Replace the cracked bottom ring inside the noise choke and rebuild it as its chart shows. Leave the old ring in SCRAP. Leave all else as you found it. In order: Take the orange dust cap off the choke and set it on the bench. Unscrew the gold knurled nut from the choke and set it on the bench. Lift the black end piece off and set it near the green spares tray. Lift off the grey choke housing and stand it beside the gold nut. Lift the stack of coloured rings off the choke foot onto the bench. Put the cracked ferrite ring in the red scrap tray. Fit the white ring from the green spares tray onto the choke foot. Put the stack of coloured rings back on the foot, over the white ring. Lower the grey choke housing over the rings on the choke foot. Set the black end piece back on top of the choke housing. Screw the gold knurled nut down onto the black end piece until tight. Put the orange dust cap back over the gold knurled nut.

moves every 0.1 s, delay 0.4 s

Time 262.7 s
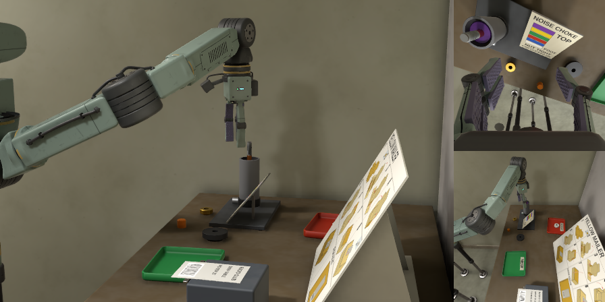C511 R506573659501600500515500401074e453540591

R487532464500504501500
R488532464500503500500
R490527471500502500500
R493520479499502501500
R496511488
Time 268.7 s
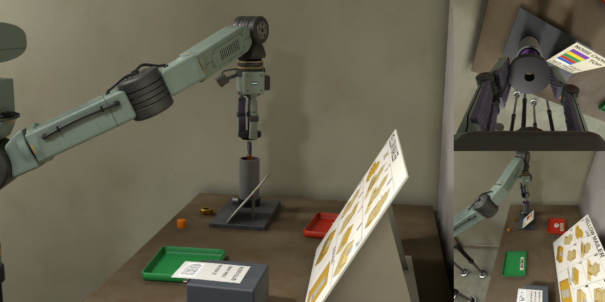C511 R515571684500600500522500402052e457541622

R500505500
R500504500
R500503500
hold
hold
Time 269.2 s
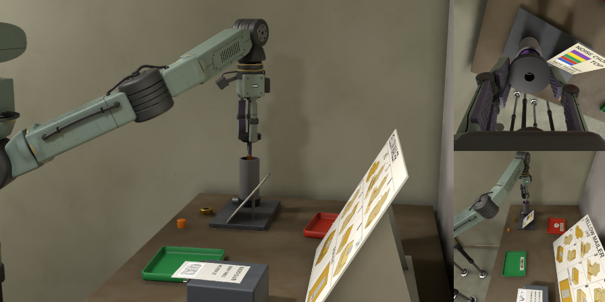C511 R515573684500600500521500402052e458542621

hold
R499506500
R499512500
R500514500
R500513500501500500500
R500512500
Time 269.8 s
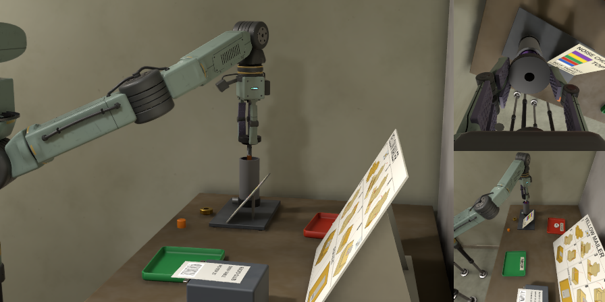C511 R515574684500600500521500402052e458542620

R500509500
R500507500
R500507500
R500508500
R500508500
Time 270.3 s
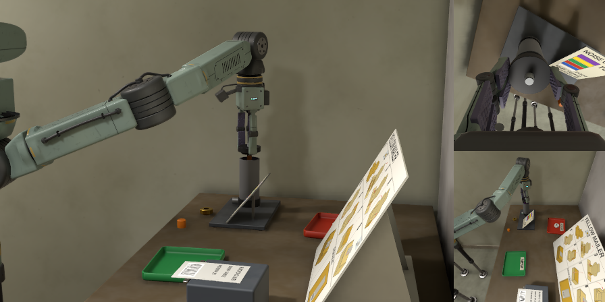C511 R514581684500600501522500402052e459545617

hold
hold
hold
hold
R500501500500500500519
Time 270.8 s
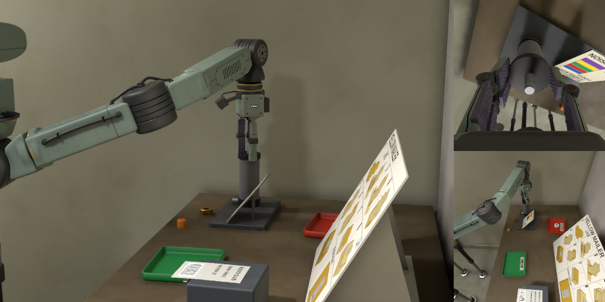C511 R514585684500600501522500402052e460547615

hold
hold
hold
hold
hold
R500496500
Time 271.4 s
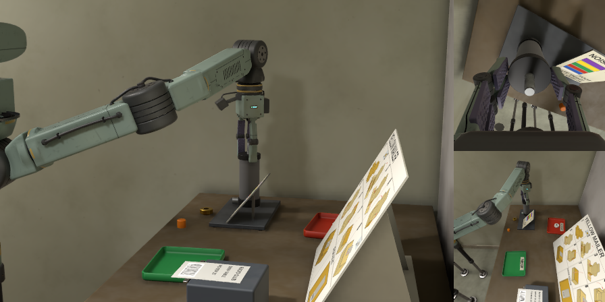C511 R514585684500600500522500402060e460547615

R500488500
R498477500
R495468499
R486478496500499500479
R474505492
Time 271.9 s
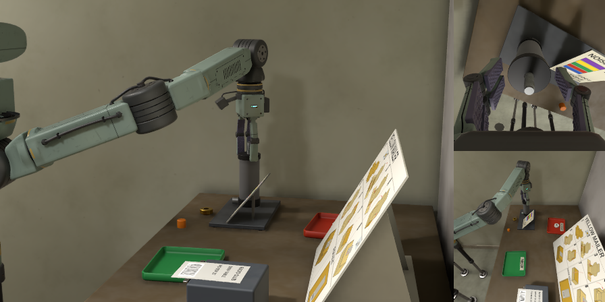C511 R514584684500600500522500402071e460547615

R466527489
R465533489e499508461
R465533490500499501500
R464534490
R466533489500499501500
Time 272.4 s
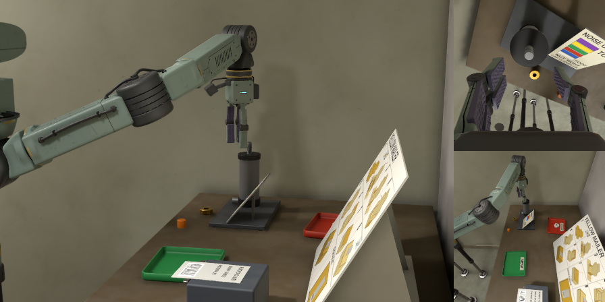C511 R506578681501600500522500403062e458543612

R468532490
R472527492
R479520494500499501500
R487511496
hold
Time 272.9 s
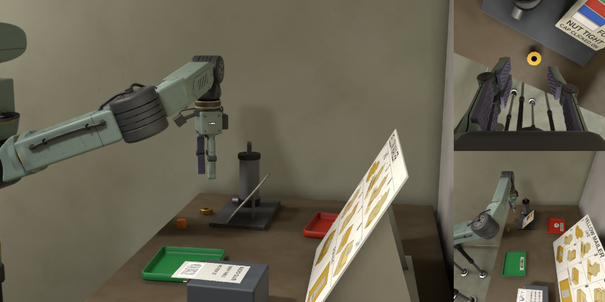C511 R488596676501600500524500403050e457548593

R499501500
hold
hold
R508501499
R516501499
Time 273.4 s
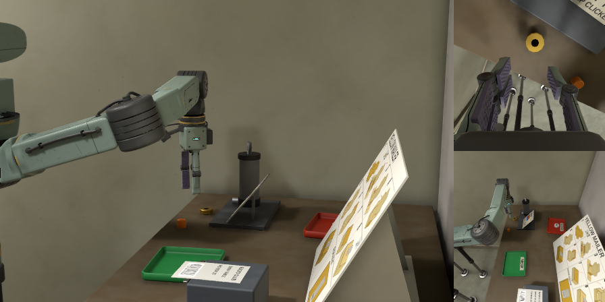C511 R480603674500600500525500403050e456551587

R519501499
R517500499500501500500
R511500500
hold
R500500500
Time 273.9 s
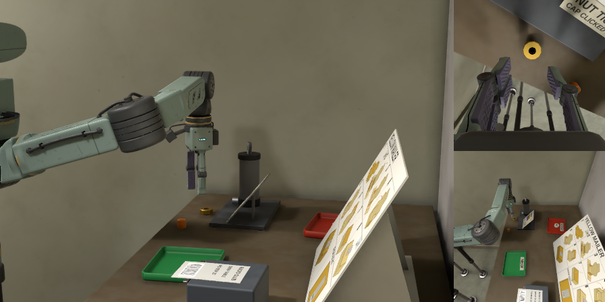C511 R484603673500600500525500403050e456552587

hold
R500501499
R500508500
R500516500
R499521500
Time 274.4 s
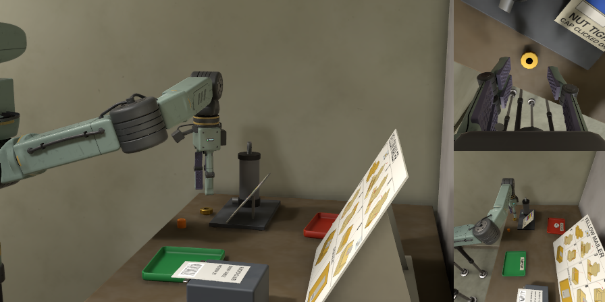C511 R488603673500600500524500403050e457552589

R499523499
R500522499
R500518500
R500510500
hold
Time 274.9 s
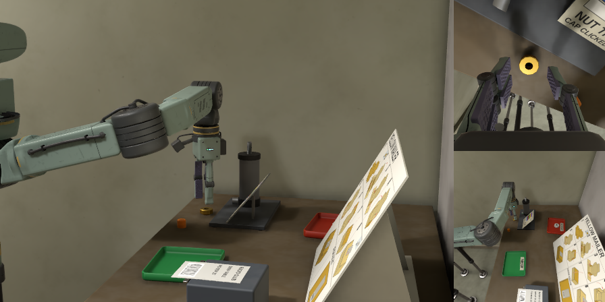C511 R487610673500600500524500403050e458555588

R500500500
R500500501500499499470
hold
R500500500500500500500
hold
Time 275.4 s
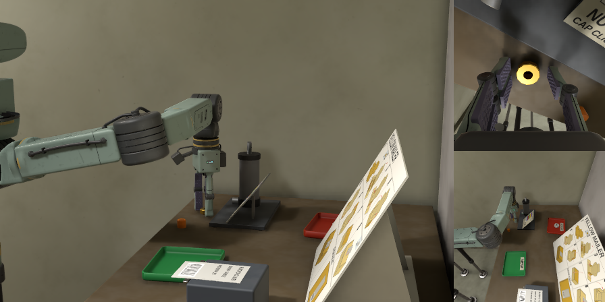C511 R487617673500600500524500403050e458559587

hold
hold
hold
hold
hold
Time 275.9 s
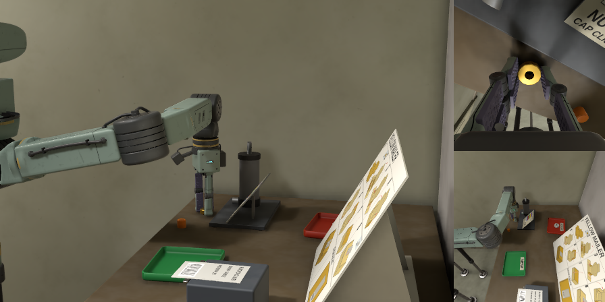C511 R488617673500600500525500403030e458559587

hold
hold
hold
R500491500
R501479500
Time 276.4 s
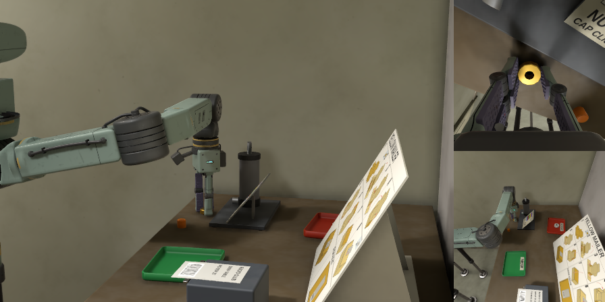C511 R488617673500600500524500403030e458559587

R505465502500498500500
R509456504500496500500
R513451506499494500500
R518449507499492500500
R519450508500491500500
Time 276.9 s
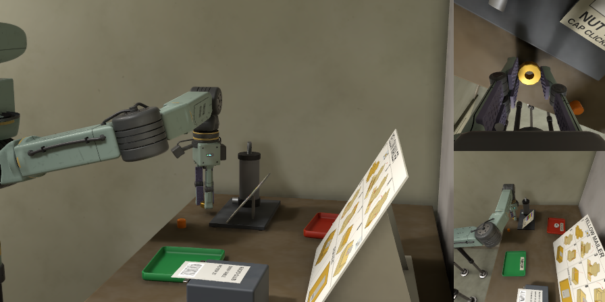C511 R488611673500600500525500403029e458557588

R521452508500490500500
R528456511500488499500
R533464514500486499500
R534475513500485499500
R531484511500486499500
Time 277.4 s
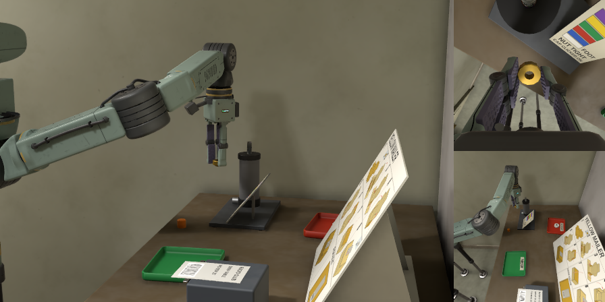C511 R497584677500600500538500408029e457546597

R520498507499491499500
R511507504499496499500
R505508502
hold
R500500500500500499500
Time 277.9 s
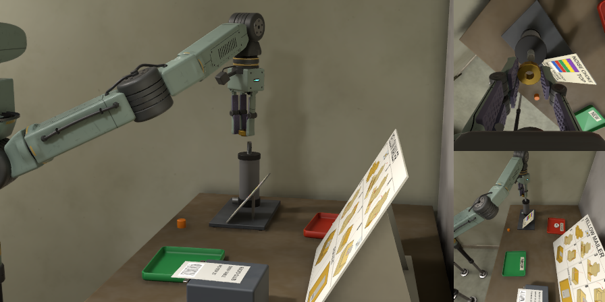C511 R513569683499600501560501420029e457541618

hold
hold
R500501500
R500502500
R500504500501500501500
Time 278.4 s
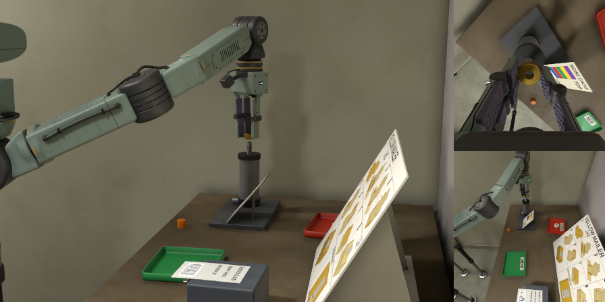C511 R514571684500600500561499421029e458542621

R500505501
R500504501
R499504500
R500504500
R500503500
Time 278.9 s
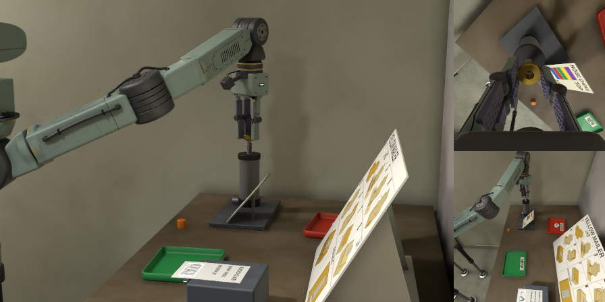C511 R515572683500600500561501421029e458542621

hold
hold
hold
R500504500
R500508500
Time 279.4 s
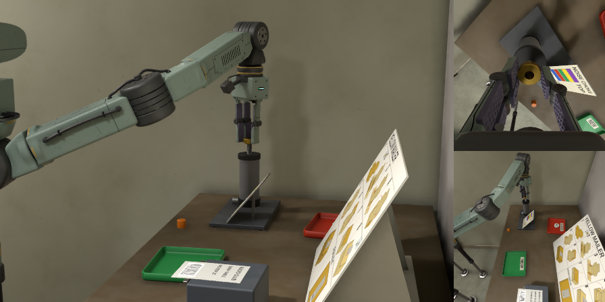C511 R514574684500600500561501421029e458544620

R501509500499500499500
R501508500
R500507500
R500506499
hold
R500501500500500500500
